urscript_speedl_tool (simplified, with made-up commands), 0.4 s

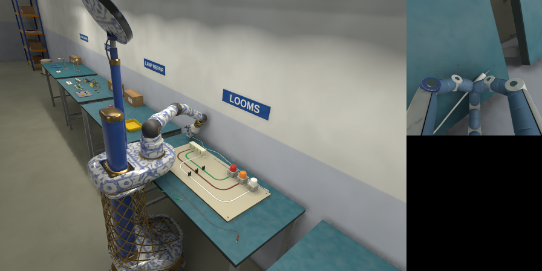R -63 1004 1917, -43 84 33, 21 -26 94, 1, tips 0 -10 133, 6 3 130, -7 5 133. Base. Camera 1022, 3 46 89, 100 -6 0

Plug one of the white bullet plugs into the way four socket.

speedl(in_tool([0.007, 0.004, -0.012, 0.00, 0.00, 0.00]), a=5)
rq_move(255)
set_thumb([0.000, 0.002, -0.002])
set_index([0.000, 0.000, 0.000])
set_middle([0.001, -0.002, -0.002])
set_base([0.000, 0.000, 0.000])
